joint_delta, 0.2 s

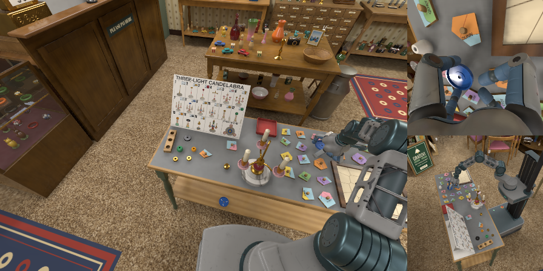R joints 68 -42 54 81 -5 28 -147, 621 -368 37, 31 -7 -95, -52 82 -23, 55, tips 0 -53 157, 21 0 125, 0 21 124, -61 0 158. Torso joints 581. Base. Head 8 50. Camera 16 174 789, 64 9 -77, 14 -99 0

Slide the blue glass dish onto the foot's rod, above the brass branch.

R513483490491500520505485t500506499i500500500m500500500r509500499 B500500500 E499500
